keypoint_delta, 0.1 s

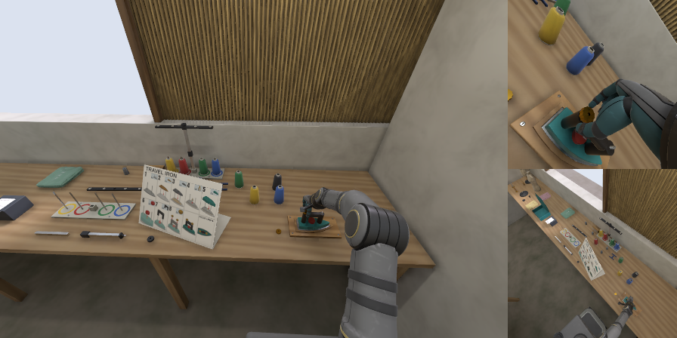R 239 676 593, 0 100 0, -8 0 100, 21, tips 13 16 105, 12 62 105, 5 37 62. Base. Camera 1575, 0 59 81, 100 0 0

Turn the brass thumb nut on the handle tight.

R500500500499499495502499504t500500500i500499500m500500501 B500500500
